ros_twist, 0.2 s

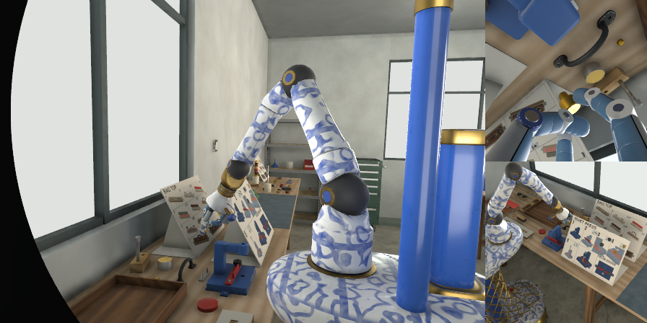R 496 -216 155, 47 -9 -88, 84 35 41, 20, tips 0 17 123, 17 7 149, -16 7 149. Base. Camera 103 764 485, 26 -96 -9, -96 -27 2

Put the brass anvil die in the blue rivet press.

twist: {linear: {x: -0.248, y: -0.050, z: 0.018}, angular: {x: -0.20, y: 0.10, z: -0.13}}
gripper: {position: 0.005}
thumb: {thumb_x: 0.000, thumb_y: 0.000, thumb_z: 0.000}
index: {index_x: 0.000, index_y: 0.000, index_z: 0.000}
middle: {middle_x: 0.000, middle_y: 0.000, middle_z: 0.000}
cmd_vel: {linear: {x: 0.000, y: 0.000}, angular: {z: 0.00}}
